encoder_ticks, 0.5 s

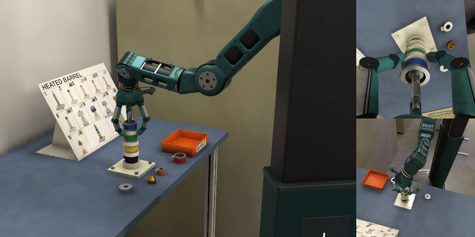R joints -60 34 66 -33 -78 -122, 394 424 143, 0 0 -100, -100 -5 0, 44, tips 0 -30 152, 27 15 152, -26 15 152. Torso joints 840. Base. Camera -1011 436 652, 94 -11 -32, -12 -99 0
1366,2439,2797,1668,1159,655,44,0,-30,152,27,15,152,-26,15,152,840,0,0,2048

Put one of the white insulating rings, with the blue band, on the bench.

1360,2470,2953,1675,1003,556,29,0,-20,148,13,7,147,-12,7,147,840,0,0,2048
